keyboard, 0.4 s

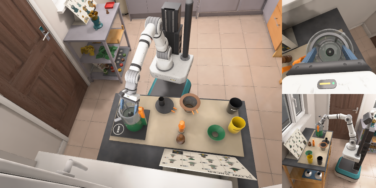R -226 927 491, -27 83 -49, -88 0 48, 87. Camera 1153, -13 83 54, 99 16 0

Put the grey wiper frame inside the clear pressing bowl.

> r1 x12
